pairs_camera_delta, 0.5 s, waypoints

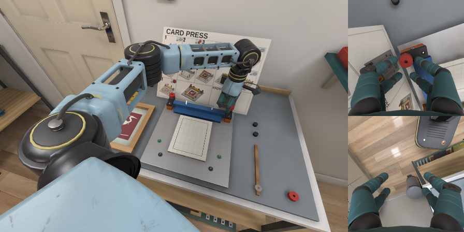R 429 338 216, 0 64 77, -77 -49 41, 70, tips 19 -43 131, 19 43 131, -19 43 131, -19 -43 131. L 216 -47 641, 0 64 77, -59 62 -52, 33, tips 18 24 131, 19 -25 131, -19 -15 128, -19 16 129. Base. Head 47 50. Camera 536, 0 -64 -77

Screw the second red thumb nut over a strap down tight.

R: position x=+0 y=+0 z=+0 grip=-1 thumb thumb_x=+0 thumb_y=+0 thumb_z=+0 index index_x=+0 index_y=+0 index_z=+0 middle middle_x=+0 middle_y=+0 middle_z=+0 ring ring_x=+0 ring_y=+0 ring_z=+0 | L: position x=+0 y=+16 z=-15 rotation rx=+0.1 ry=-47.2 rz=-56.8 grip=-1 index index_x=+0 index_y=+1 index_z=+0 middle middle_x=+0 middle_y=-9 middle_z=+2 ring ring_x=+0 ring_y=+8 ring_z=+2 | base forward=+0 left=+0 turn_left=+0.0
